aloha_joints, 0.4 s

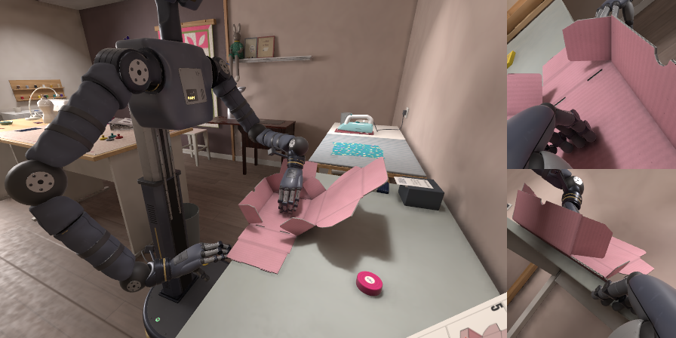R joints -4 53 -63 74 32 59 3, 317 -245 794, 55 53 -65, 47 45 76, 96, tips 15 -12 123, 21 105 125, 4 106 125, -12 107 121, -28 104 102. L joints 26 21 -44 89 62 -71 -53, 451 33 877, 1 0 -100, -2 100 0, 63, tips 15 -11 124, 21 -87 125, 4 -89 125, -13 -90 121, -28 -91 108. Torso joints 834. Base. Camera 637 -700 1316, -37 85 -37, 92 39 -1
[0.462, 0.368, -0.770, 1.556, 1.076, -1.234, -0.919, 0.65, 0.015, -0.011, 0.124, 0.021, -0.087, 0.125, 0.004, -0.089, 0.125, -0.013, -0.090, 0.121, -0.028, -0.091, 0.108, -0.071, 0.925, -1.105, 1.286, 0.557, 1.023, 0.059, 1.00, 0.015, -0.012, 0.123, 0.021, 0.105, 0.125, 0.004, 0.106, 0.125, -0.012, 0.107, 0.121, -0.028, 0.104, 0.102, 0.834, 0.000, 0.000, 0.000]

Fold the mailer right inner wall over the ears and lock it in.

[0.449, 0.365, -0.773, 1.511, 1.079, -1.213, -0.957, 0.71, 0.015, -0.006, 0.125, 0.021, -0.088, 0.126, 0.004, -0.089, 0.125, -0.013, -0.090, 0.121, -0.028, -0.091, 0.108, -0.084, 1.033, -1.060, 1.489, 0.617, 0.860, 0.030, 1.00, 0.015, -0.012, 0.123, 0.021, 0.106, 0.124, 0.004, 0.106, 0.125, -0.012, 0.107, 0.121, -0.028, 0.104, 0.102, 0.833, 0.000, 0.000, 0.000]
